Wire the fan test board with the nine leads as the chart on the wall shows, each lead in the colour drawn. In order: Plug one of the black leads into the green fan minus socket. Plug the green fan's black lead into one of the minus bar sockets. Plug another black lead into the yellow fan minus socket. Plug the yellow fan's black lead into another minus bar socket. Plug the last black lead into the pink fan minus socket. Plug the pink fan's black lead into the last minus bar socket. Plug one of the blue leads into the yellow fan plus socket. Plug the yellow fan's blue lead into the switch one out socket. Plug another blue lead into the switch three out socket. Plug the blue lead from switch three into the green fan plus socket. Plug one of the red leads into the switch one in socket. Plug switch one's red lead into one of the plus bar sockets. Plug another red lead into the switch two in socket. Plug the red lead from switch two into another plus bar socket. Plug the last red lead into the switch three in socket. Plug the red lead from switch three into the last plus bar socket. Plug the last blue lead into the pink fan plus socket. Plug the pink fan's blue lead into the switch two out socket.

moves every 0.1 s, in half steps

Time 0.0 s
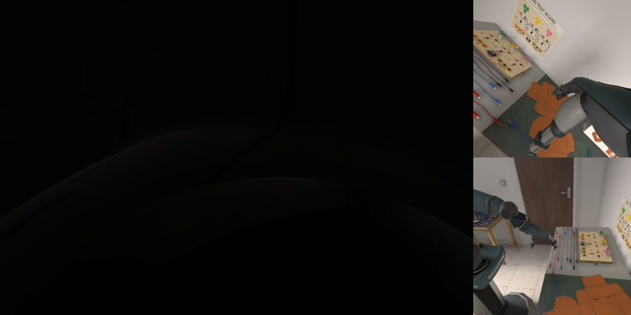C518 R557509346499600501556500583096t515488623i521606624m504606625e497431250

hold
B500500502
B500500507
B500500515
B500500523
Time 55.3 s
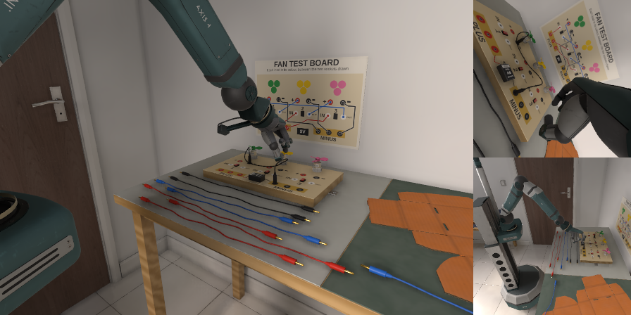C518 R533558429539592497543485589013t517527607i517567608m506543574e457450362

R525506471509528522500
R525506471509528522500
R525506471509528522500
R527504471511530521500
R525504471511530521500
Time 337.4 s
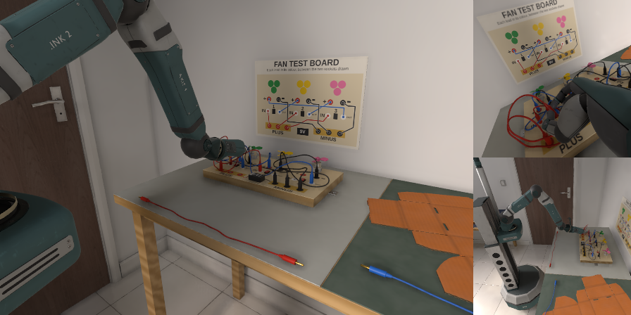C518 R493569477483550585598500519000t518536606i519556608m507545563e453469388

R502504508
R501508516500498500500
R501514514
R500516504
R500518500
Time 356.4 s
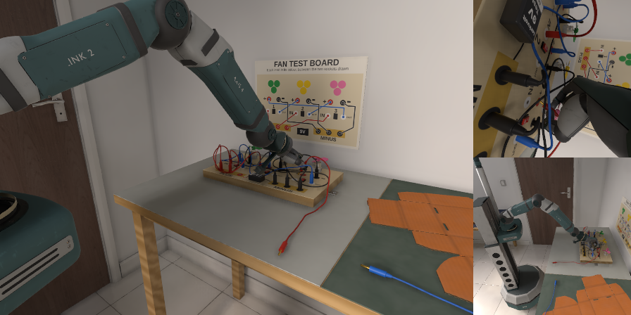C518 R553576459579562503496500600000t519537606i519556608m506545563e471480382

hold
hold
hold
hold
R500502494
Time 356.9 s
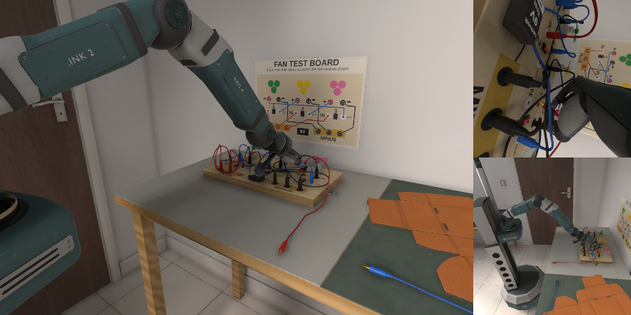C518 R553576458579562503496500600000t519537606i518556608m506545563e471480382

R499504486
R497506484
R495506486
R493504488500500500500
R491504488
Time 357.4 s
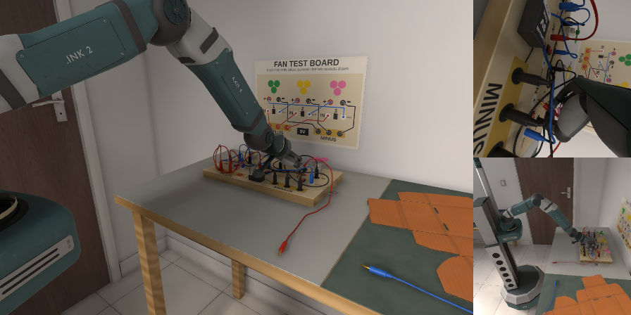C518 R551577455579561503496500600000t518537606i518556608m506545563e471479381

R491504488
R490502490
hold
R496504496
R498504498
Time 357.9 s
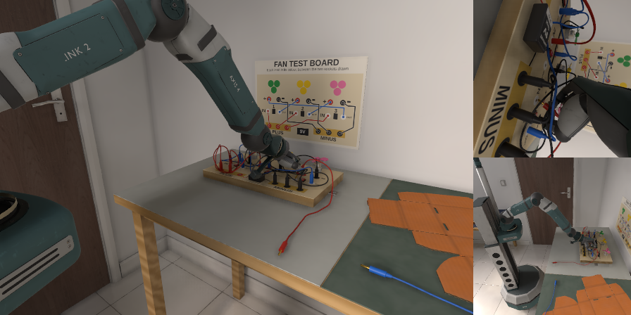C518 R550577454579561503496500600000t518537606i518556608m506545563e470477380

hold
hold
R500498498
R500494498
hold
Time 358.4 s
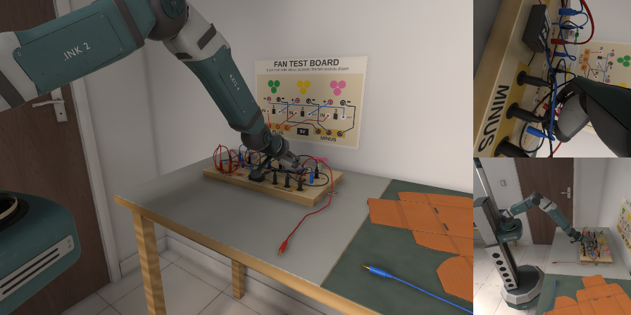C518 R550576453579562503496500600000t518537606i518556608m506545563e470477380

R500496500
hold
hold
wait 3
R496500496
R492500494
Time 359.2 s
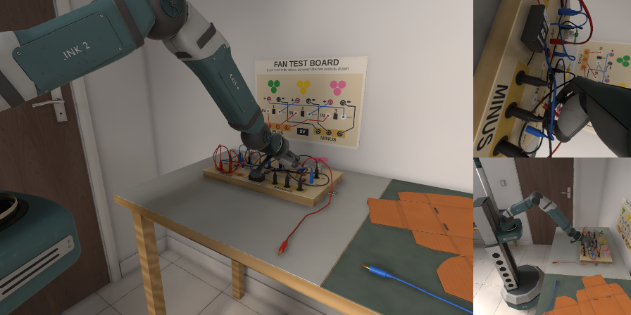C518 R549576453579562503496500600000t518537606i518556608m506545563e470476380

R494500496
R498502498
R500506500
R500506500
R500504500
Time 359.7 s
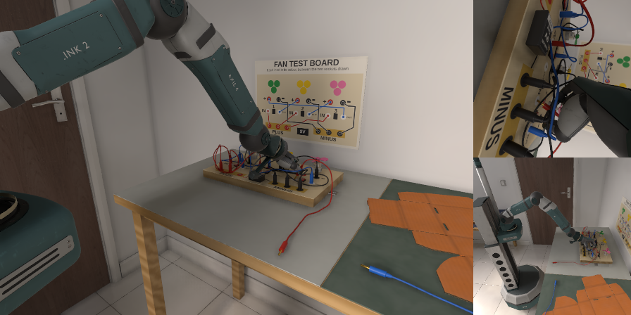C518 R549577453579562503496500600000t518537606i518556608m506545563e470476380

R500504500
hold
hold
hold
hold
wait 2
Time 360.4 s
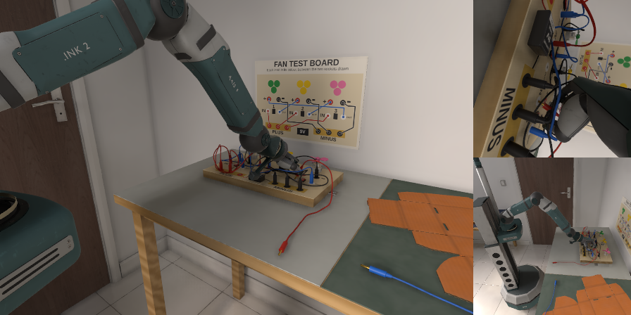C518 R549578453579562503496500600000t518537606i518556608m506545563e470477380

R496500500
R494502500
R492502500
R490502500500498500500
R488502501
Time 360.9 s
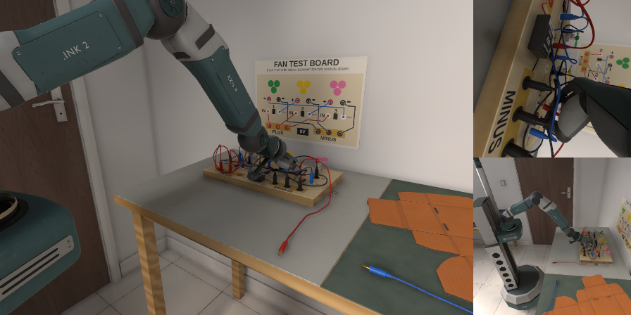C518 R547577453579561503496500600000t517537606i518556608m506545563e469476380

R490502502t502514492i503485491
R490504500
R490504500
R490504500498498500500
R490506500498498502500
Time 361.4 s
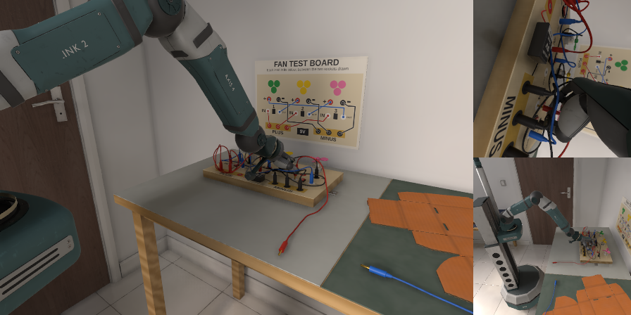C518 R546577453579561504495500600000t517537607i519557609m506545563e469475381

R492508500498502510500
R496510498497508518500
R500510498497508520500
R500512498499508516500
R500512496500504510500
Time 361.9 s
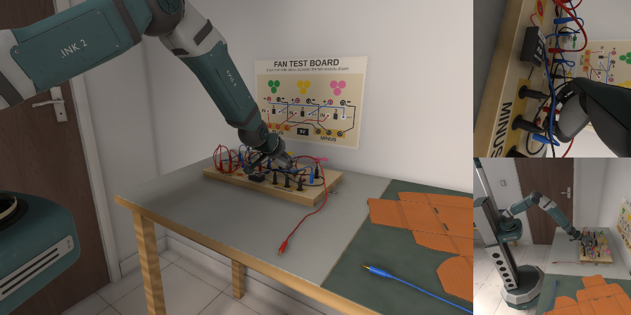C518 R545578453572570500500500600000t516537606i519557609m506545563e469475380

hold
R498510498498500502500
R498508498
hold
hold
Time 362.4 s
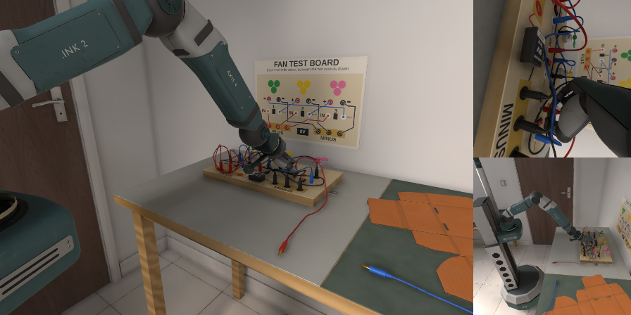C518 R545579453570571499501501600000t516537606i519557609m506545563e469475380

R498510498500504506500t504517489i504482487
R498514496499506512500t505523484i505477482
R498518496497508514500t505524483i505476481
R498522496497508514500i506476481
R498524496497508514500
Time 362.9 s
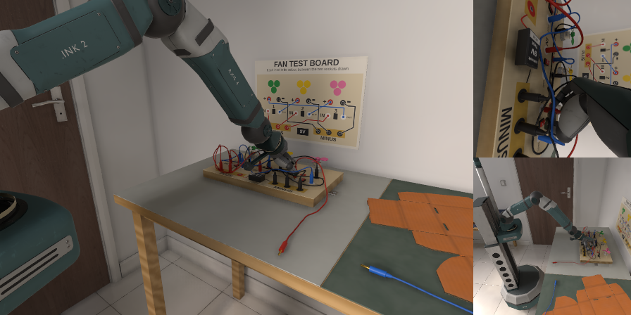C518 R545580453564576496505500600000t515538606i518557609m506545563e469476380

R498528494497506512500
R498532494
R498534496
hold
R498528496
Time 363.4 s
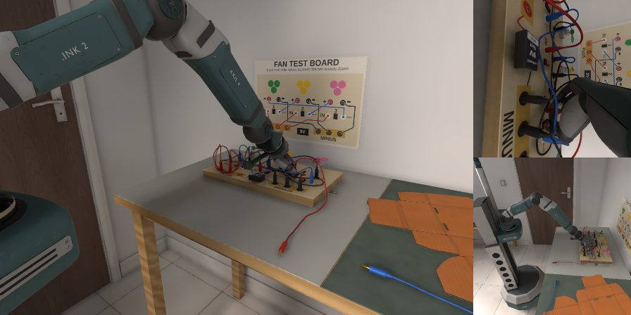C518 R545581453561579495508500600000t513538605i518557609m506546562e469477381

hold
hold
hold
hold
R500512498498500502500t508523485
R500500500500500500500t507519489i505480485m500499502
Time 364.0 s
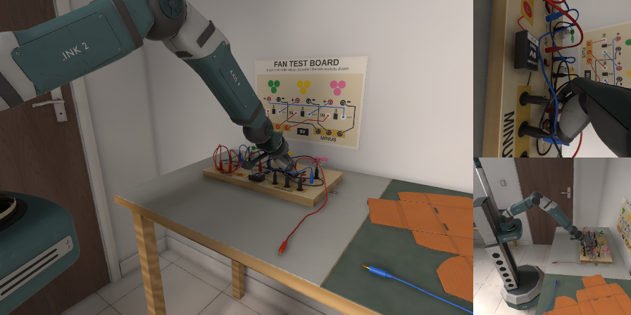C518 R544581453561579495508500600000t513538605i518557610m506546563e469477381

R500498500t506506496i502492493m500499503
R500496500500500500500t505495501i500503498m500497508
R500496500502504504500t504493502i500506498m500499507
R500494500504508510500t503492502i499507499m500500507
R504490498505514516500t501494500i499505500m500500505
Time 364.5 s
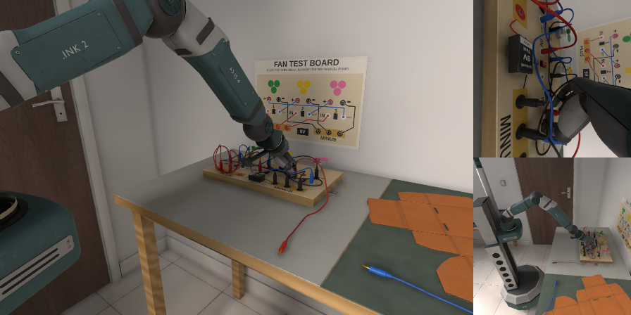C518 R544580453558581494511499599006t517532607i518562607m507543570e469476380

R504488498507520522500t501496499i499501500m500501506
R504488498509524524500m499501506
R504486500509524524500t500502499i500498499m499501502
R504484500509524522500t500507498i501495498m500500497
R502486498507524522500t501512496i502491496m500500497
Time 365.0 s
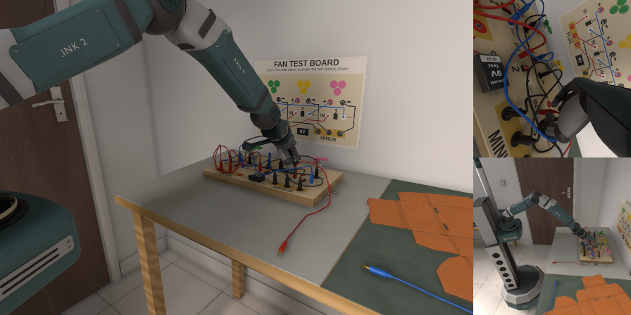C518 R544577453537593491533496594005t518533605i518561606m506544573e469474379

R500492498507524522500t500501500i500499500m500500499
R502494500507524522500t499496502i499504502m500500502
R502498500507524522500
R502500500507524520500
R500500500505520516500m500500501
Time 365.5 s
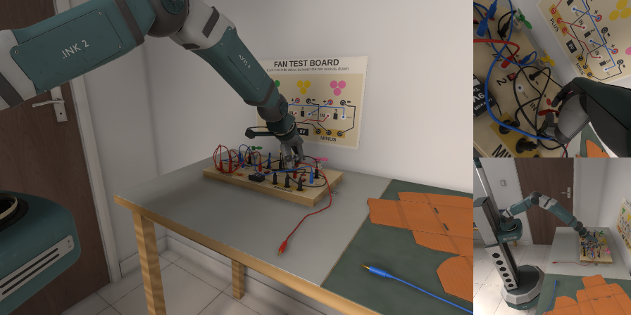C518 R544576452516598492553499585007t517531606i518563608m506544574e471475379

R498500502504514510500
R498500502502508506500
hold
hold
R500502500500500500500
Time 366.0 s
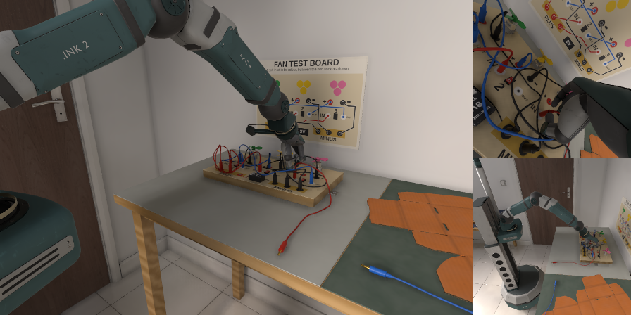C518 R543576453512599492557500582007t517531606i518563608m506544575e471476379

hold
hold
hold
hold
Rm500500499
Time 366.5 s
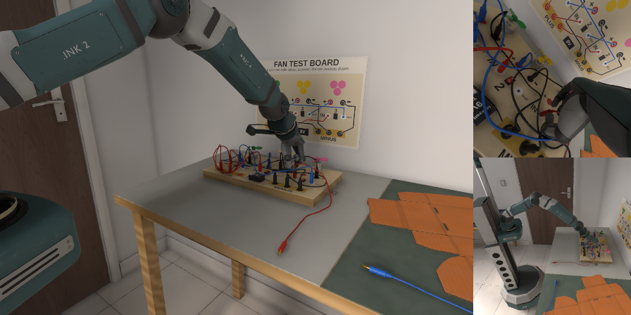C518 R543576453512599492557500582007t517531606i518563608m506544575e471476379

R502500500
hold
hold
Rt500501500i500499500m500500501
Rt500505500i500495500
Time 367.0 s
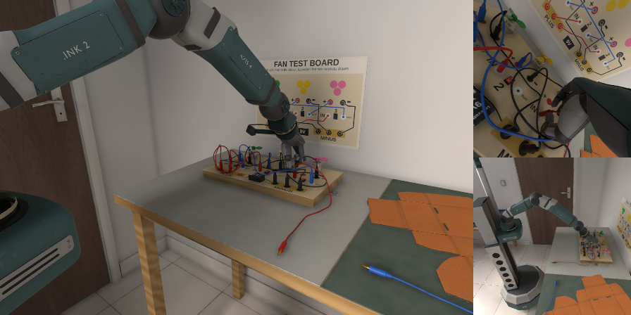C518 R543576453512599492557500582007t517531606i518563608m506544574e471476379

hold
Ri500495500
Ri500495500
Rt500501500i500495500
Rt500496500i500495500
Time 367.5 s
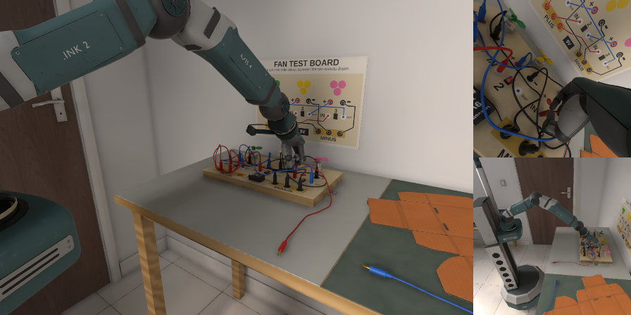C518 R544576453512599492557500582000t517536606i519555608m506543574e471476379

Ri500495500
Rt500499500i500499500
Rt501511495i502492494m500500498
Rt503520489i504484487m500500497
Rt504524485i505479483m500500497
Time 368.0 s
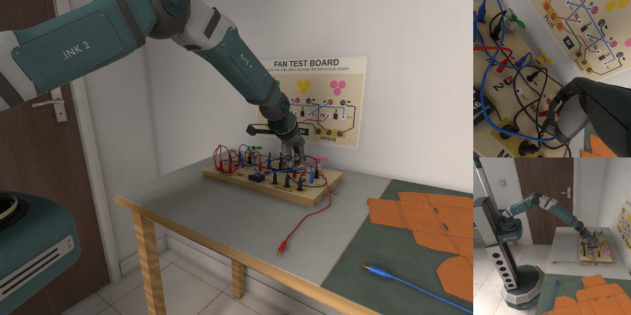C518 R544576453512599492557500582000t518536606i519553608m506544572e471476379

Rm500500497
Rm500500497
R502504498t504524484i506478482m500500497
Rm500500497
R502506498t504524483i506477481m500500497
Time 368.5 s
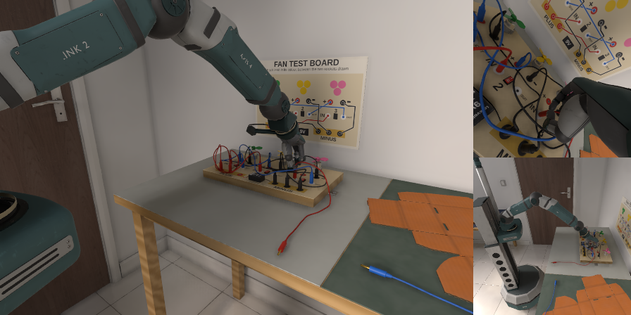C518 R544576452512599492557500582000t517537606i519554609m507544568e471476379

R500510500
R500512500m500500497
R500514500
R500516498
R498520498m500501498
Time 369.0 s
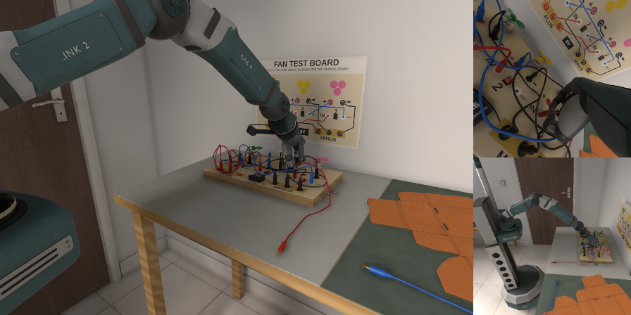C518 R544576453512599493557499582000t517537606i519554609m507544564e471477379

R498522498
R498524498
R500526498
R498528498
R498530496
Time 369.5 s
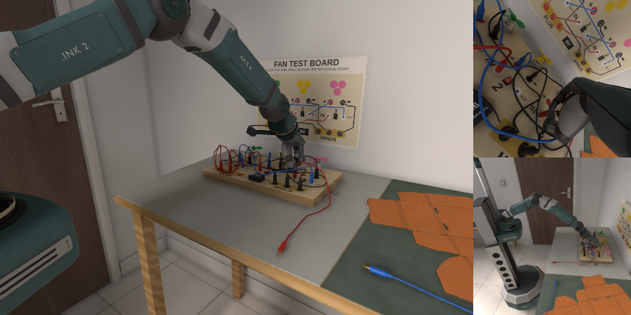C518 R544576453513599493557499582000t517537606i519554609m507545563e471477379

R498534496
R500534496
R500530496
R500532498
R500534498
hold
